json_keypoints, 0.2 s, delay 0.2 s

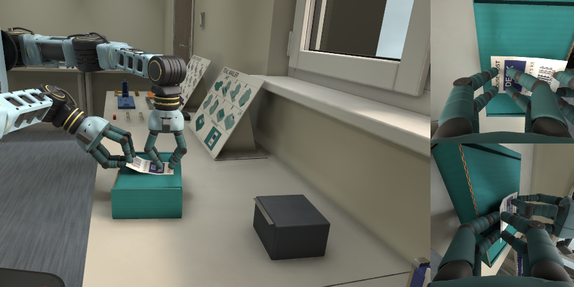R 506 -17 99, 81 10 -57, 57 7 82, 0, tips 18 -8 129, 19 4 128, -19 4 128, -19 -9 130. L 592 2 91, 0 0 -100, -98 -20 0, 12, tips 19 14 131, 19 -14 131, -19 -14 131, -19 14 131. Base. Camera 760 -758 397, -6 95 -31, 100 8 6
{"right": {"points": [408.5, -29.1, 167.7, 500.3, -17.4, 90.7, 511.7, -16.1, 107.1], "thumb": [18.3, -8.2, 129.2], "index": [18.6, 3.8, 128.3], "middle": [-18.6, 3.7, 127.9], "ring": [-18.6, -8.6, 130.3]}, "left": {"points": [592.1, 2.0, 211.5, 576.0, -1.6, 91.5, 607.4, 5.0, 91.4], "thumb": [18.8, 14.3, 130.7], "index": [18.6, -14.1, 130.6], "middle": [-18.6, -14.2, 130.9], "ring": [-18.6, 14.4, 131.1]}, "base": [0.0, 0.0, 0.000]}

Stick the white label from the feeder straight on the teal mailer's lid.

{"right": {"points": [408.5, -28.6, 167.3, 500.3, -17.0, 90.3, 511.7, -15.6, 106.7], "thumb": [18.3, -2.3, 126.3], "index": [19.6, -5.2, 123.3], "middle": [-16.6, -4.2, 123.2], "ring": [-17.6, -1.6, 127.5]}, "left": {"points": [591.9, 1.4, 203.8, 576.2, -2.5, 83.8, 607.9, 4.1, 83.9], "index": [18.6, -14.2, 130.6], "middle": [-18.6, -14.3, 130.8], "ring": [-18.6, 14.2, 131.1]}, "base": [0.1, 0.0, 0.000]}
